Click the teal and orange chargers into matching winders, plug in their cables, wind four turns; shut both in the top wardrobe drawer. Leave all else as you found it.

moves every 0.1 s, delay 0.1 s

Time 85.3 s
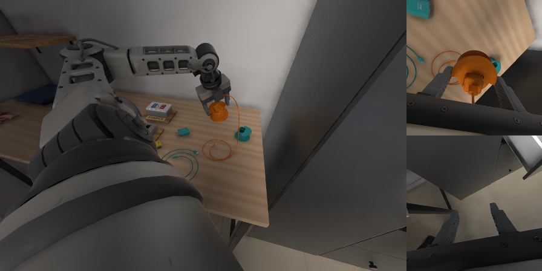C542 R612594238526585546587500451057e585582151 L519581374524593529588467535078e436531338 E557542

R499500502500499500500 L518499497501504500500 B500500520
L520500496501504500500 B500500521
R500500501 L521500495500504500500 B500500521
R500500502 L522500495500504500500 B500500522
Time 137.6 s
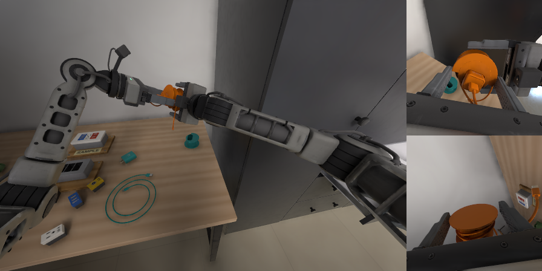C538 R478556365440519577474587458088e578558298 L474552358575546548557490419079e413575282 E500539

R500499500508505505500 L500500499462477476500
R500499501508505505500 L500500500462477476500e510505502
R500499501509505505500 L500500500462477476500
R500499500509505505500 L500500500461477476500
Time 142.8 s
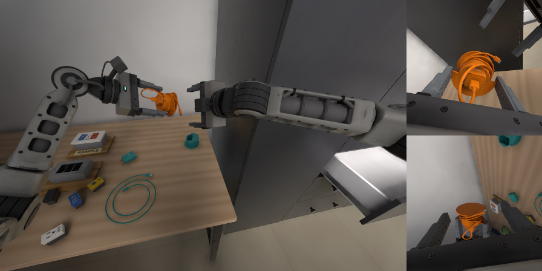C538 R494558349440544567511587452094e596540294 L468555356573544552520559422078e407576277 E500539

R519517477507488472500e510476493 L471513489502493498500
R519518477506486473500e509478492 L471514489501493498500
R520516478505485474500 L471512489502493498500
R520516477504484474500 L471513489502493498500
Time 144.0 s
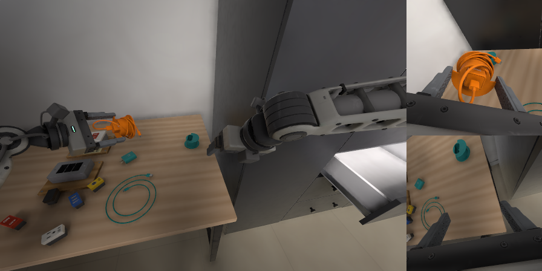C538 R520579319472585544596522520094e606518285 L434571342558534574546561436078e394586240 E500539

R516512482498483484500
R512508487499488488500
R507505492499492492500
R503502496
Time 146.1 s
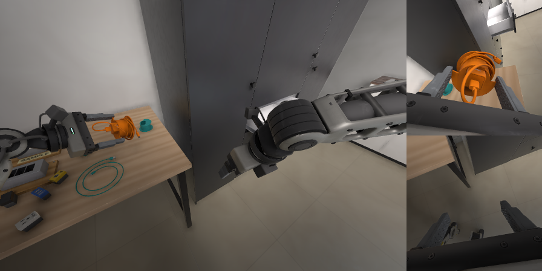C538 R527584312483591537590500543094e606515284 L434571342557534575546561436078e394587238 E500538

B463502463
L499500501 B473501473
B485500485
R499501501 L498501500 B495500495
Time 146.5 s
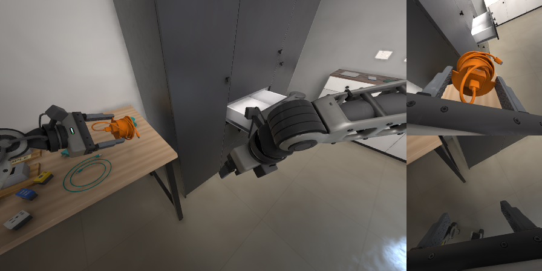C538 R527584312483591537590500543094e606515284 L433571342557534575547561436078e394587239 E500538

L498501501 B501500499
hold
hold
B499499499
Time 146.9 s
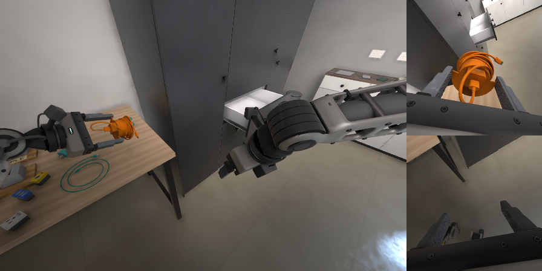C538 R527584312483591537590500543094e606515283 L433571342557534574547561436078e394587238 E500539

B500500498
B500500497
B500500497
B500500497
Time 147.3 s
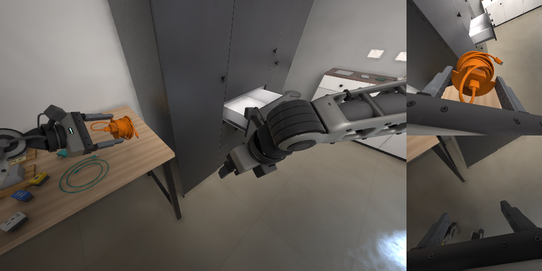C538 R527584312483591537590500543094e606515284 L433571342557534575546561436078e394587238 E500538

B501500496
B501500496
B501500495
B502500495
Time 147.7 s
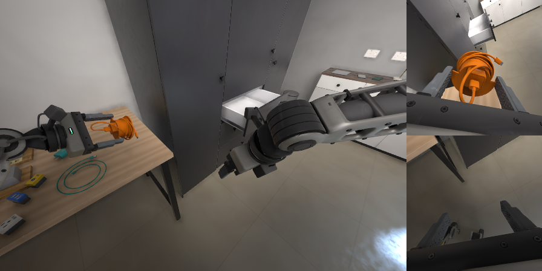C538 R527584312483591537590500543094e606515284 L433571342557534574546561436078e394587238 E500539

B502500494
B502500494
B501500493
B501500493
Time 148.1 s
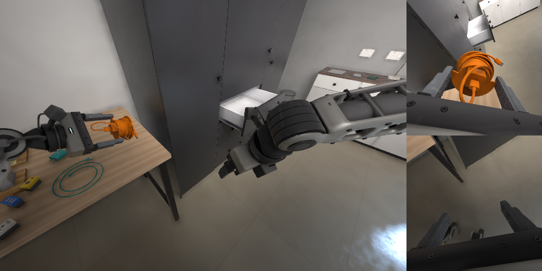C538 R527584312483591537590500543094e606515283 L433571342557534574546561436078e394587238 E500539

B502500492
B502500492
B502500492
B502500492
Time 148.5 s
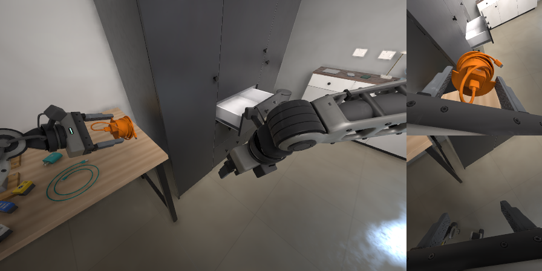C538 R527584312483591537590500543094e606515283 L433571342557534574546561436078e394587238 E500538

B502500491
B502500491
B503500491
B503500491
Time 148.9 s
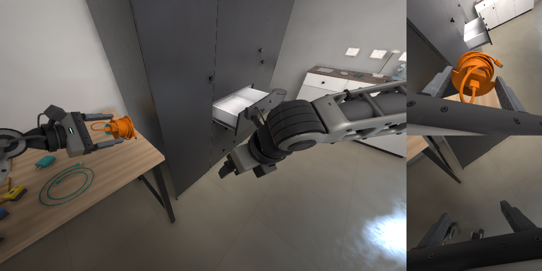C538 R527584312483591537590500543094e606515284 L433571342557534574546561436078e394587238 E500539

B502500491
B502500491
B502500492
B502500492
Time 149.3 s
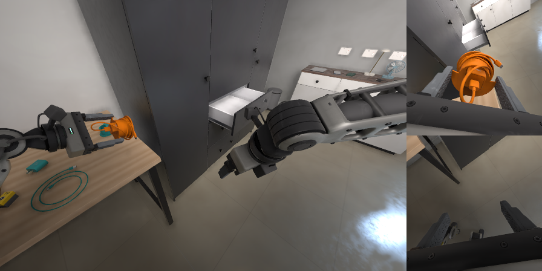C538 R527584312483591537590500543094e606515284 L433571342557534574546561436078e394587238 E500539

B502500491
B502500491
B502500492
B502500492
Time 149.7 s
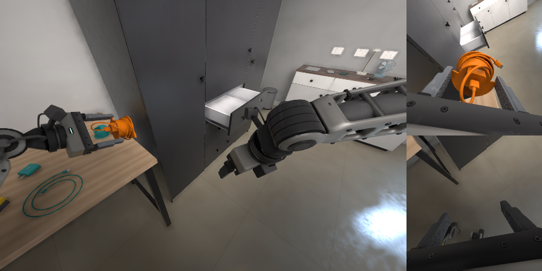C538 R527584312483591537590500543094e606515284 L433571342557534574546561436078e394587238 E500539

B502500492
B502500492
B502500493
B502500493
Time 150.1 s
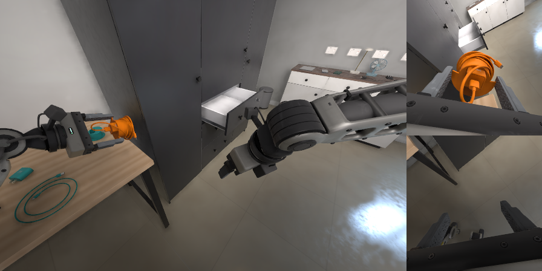C538 R527584312483591537590500543094e606515283 L433571342557534574546561436078e394587238 E500539

B502500494
B501500494
B501500495
B501500495
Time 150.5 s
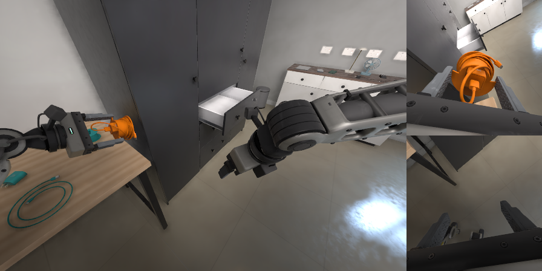C538 R527584312483591537590500543094e606515283 L433571342557534574546561436078e394587238 E500539

B501500496
B501500496
B501500497
B501500497
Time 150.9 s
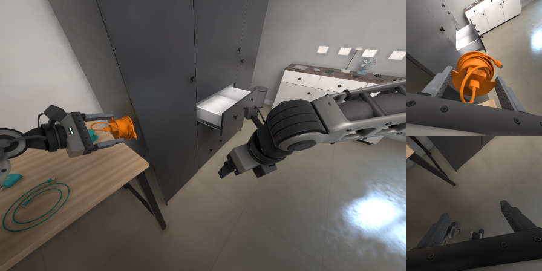C538 R527584312483591537590500543094e606515284 L433571342557534574546561436078e394587238 E500539

hold
B500500498
hold
hold
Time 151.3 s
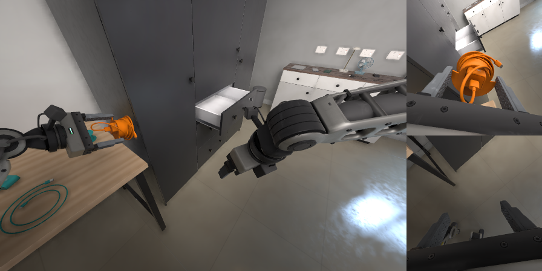C538 R527584312483591537590500543094e606515284 L433571342557534574546561436078e394587238 E500539

hold
B501500499
hold
B501500498
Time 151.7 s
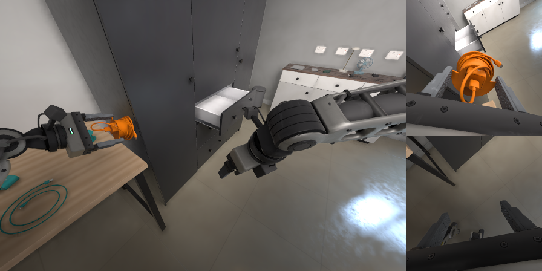C538 R527584312483591537590500543094e606515284 L433571342557534575546561436078e394587238 E500539

B500500497
B501500496
B501500496
B501500495
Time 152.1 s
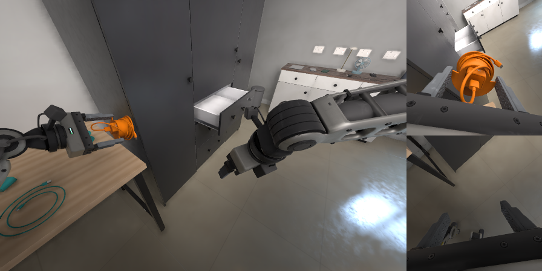C538 R527584312483591537590500543094e606515284 L433571342557534575546561436078e394587238 E500539

B501500495
B502500495
B502500494
B502500493
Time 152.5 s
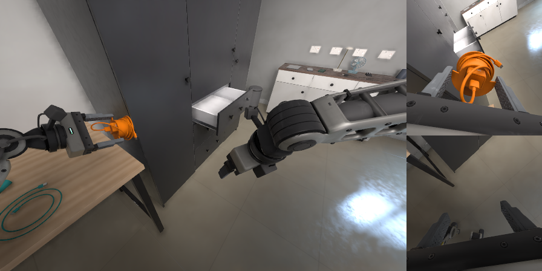C538 R527584312483591537590500543094e606515284 L433571342557534575546561436078e394587238 E500538

B501500493
B501500493
B502500492
B502500492
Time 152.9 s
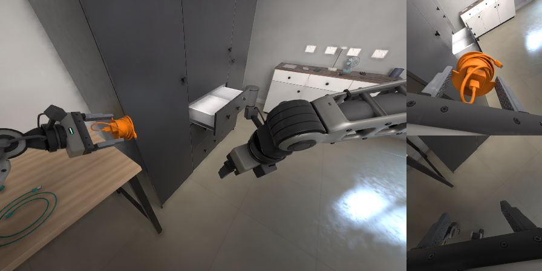C538 R527584312483591537590500543094e606515284 L433571342557534574546561436078e394587238 E500539

B502500492
B502500492
B502500491
B502500491
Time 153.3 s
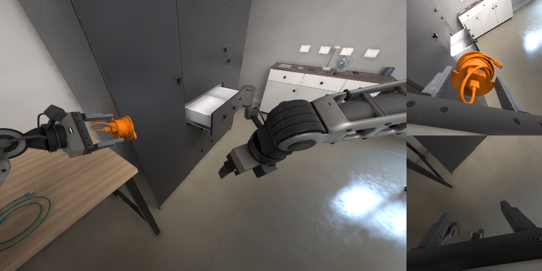C538 R527584312483591537590500543094e606515283 L433571342557534574546561436078e394587239 E500539

B503500491
B503500491
B502500491
B502500491
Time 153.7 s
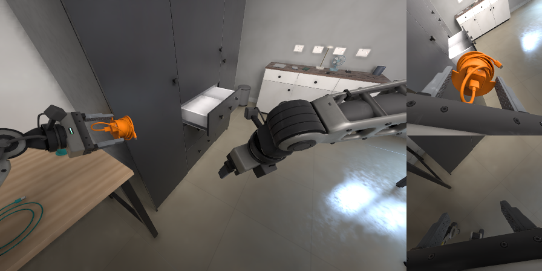C538 R527584312483591537590500543094e606515284 L433571342557534574546561436078e394587238 E500538

B502500491
B502500492
B502500492
B502500492
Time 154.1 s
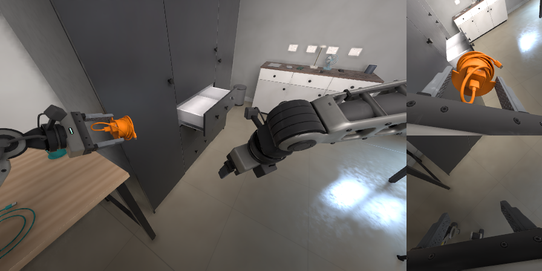C538 R527584312483591537590500543094e606515284 L433571342557534574546561436078e394587238 E500539

B502500492
B502500492
B502500492
B502500493
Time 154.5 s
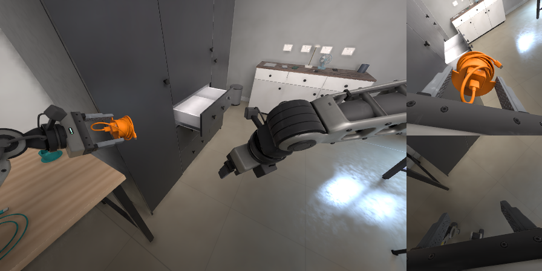C538 R527584312483591537590500543094e606515284 L433571342557534574546561436078e394587238 E500539

B502500494
B501500494
B501500494
B501500495
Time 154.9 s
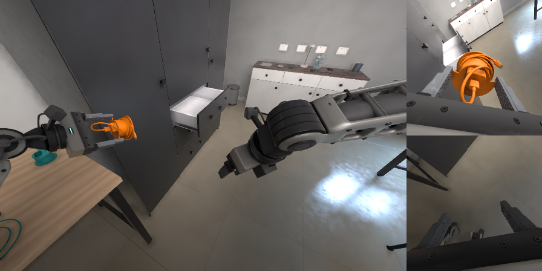C538 R527584312483591537590500543094e606515283 L433571342557534574546561436078e394587238 E500539

B501500496
B501500496
B501500497
B501500497
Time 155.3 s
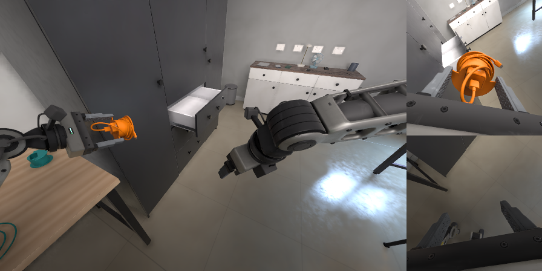C538 R527584312483591537590500543094e606515284 L433571342557534574546561436078e394587238 E500539

hold
B500500499
hold
hold
